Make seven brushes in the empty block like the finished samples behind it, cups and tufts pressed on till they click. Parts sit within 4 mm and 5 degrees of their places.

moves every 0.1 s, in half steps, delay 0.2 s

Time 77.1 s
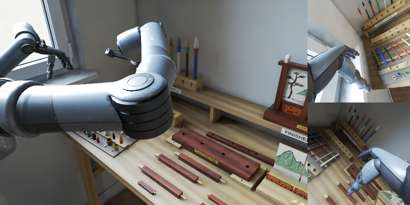C530 R491599455500600501548500588096t517487622i529606624m506607625r482607621e494552344 L391605518500600500451500413096t517513622i529394624m506393625r482393621e310607468

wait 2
Lr501511502
Lr504542495
Lr505563468
Lr504551450
Lr501524457
hold
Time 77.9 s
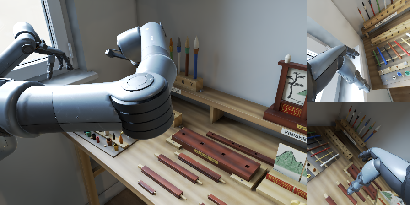C530 R491599455500600500548500588096t517487622i529606624m506607625r482607621e494552344 L391605518500600500451500413096t517513622i529394624m506393625r487449603e310607468

Lr500501493
Lr500499494
L500498500t500494502i499506501m500506500r500499496
L500494500t500489502i499511501m500512500
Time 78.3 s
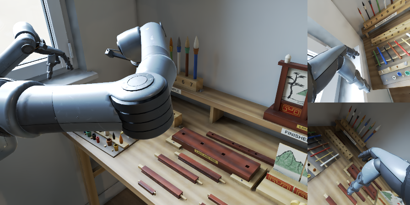C530 R491599455500600500548500588096t517487622i529606624m506607625r482607621e494552344 L391605518500600500451500413096t517513622i529394624m506393625r487461570e310607468

L500492500t500488502i499511501m500512500
Lt500489500i499512500m500512500
Lt500491499i499512500m500512500
Lt500491500i499511500m500512500
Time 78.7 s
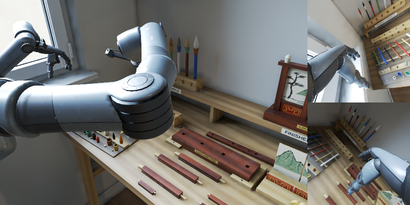C530 R491599455500600500548500588096t517487622i529606624m506607625r482607621e494552344 L391604518500600500451500413080t517501624i528406625m506405625r487460567e310607469

Lt500489500i499511500m500512500
Lt500488500i499512500m500512500
Lt500490500i499512500m500512500 B495500494
Lt500491500i499513500m500512500 B484500483
